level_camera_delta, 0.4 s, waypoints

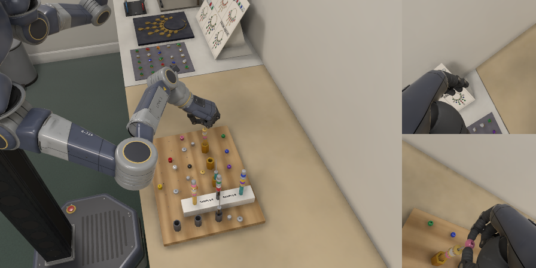R 1 812 773, 3 100 3, 100 -3 2, 4, tips 18 33 106, 18 59 108, 6 45 64, -10 42 57, -22 42 52. L -157 557 1148, 0 100 0, -97 0 -23, 96, tips 15 12 123, 21 -106 124, 4 -106 125, -13 -107 122, -28 -104 102. Base. Camera 974, -1 74 67, 100 1 0

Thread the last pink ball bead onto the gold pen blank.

R500519500500500500497t500502499i501496498m500500500r500500500l500500500 L500500500 B500500500
